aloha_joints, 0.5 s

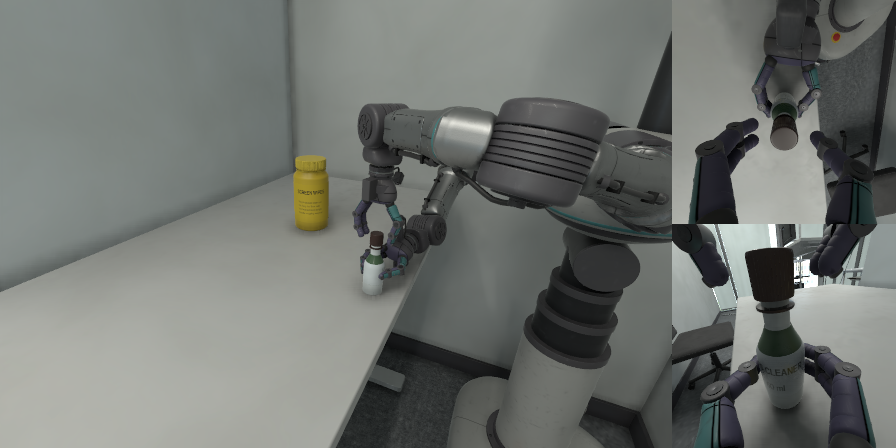R joints 85 -15 53 66 -61 28 76, 356 237 40, 31 94 -14, 95 -32 0, 26, tips 0 -20 96, 8 17 97, -8 17 96. L joints 115 53 70 97 104 88 -155, 355 236 108, 0 0 -100, -96 28 0, 42, tips 0 27 96, 8 -26 97, -8 -26 97. Torso joints 188. Camera 206 709 336, 39 -83 -39, -90 -43 2
[2.009, 0.928, 1.213, 1.695, 1.823, 1.541, -2.707, 0.50, 0.000, 0.027, 0.096, 0.008, -0.026, 0.097, -0.008, -0.026, 0.097, 1.489, -0.265, 0.922, 1.158, -1.070, 0.483, 1.322, 0.31, 0.000, -0.020, 0.096, 0.008, 0.017, 0.097, -0.008, 0.017, 0.096, 0.188]

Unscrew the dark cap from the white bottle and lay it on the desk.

[2.002, 0.930, 1.210, 1.698, 1.818, 1.532, -2.705, 0.30, 0.000, 0.018, 0.096, 0.008, -0.017, 0.097, -0.008, -0.017, 0.097, 1.487, -0.266, 0.922, 1.157, -1.072, 0.484, 1.324, 0.13, 0.000, 0.013, 0.076, 0.008, -0.010, 0.082, -0.008, -0.010, 0.082, 0.188]
